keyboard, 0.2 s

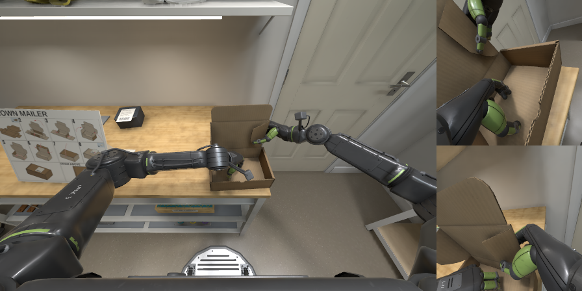R 148 430 430, -81 58 -8, -9 0 100, 11, tips 16 23 123, 23 49 123, 6 49 123, -10 40 60, -21 39 57. L 68 546 339, 1 100 -1, -57 0 -82, 61, tips 15 -11 124, 23 -90 125, 6 -83 124, -10 -41 65, -21 -39 58. Base. Head 0 48. Camera 1423, 0 74 67, 100 0 0

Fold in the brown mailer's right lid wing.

R> x11 thumb -1 4 -1 index -1 -5 0 middle 0 -5 0 ring 0 1 -2 little 0 1 -1 L> z5
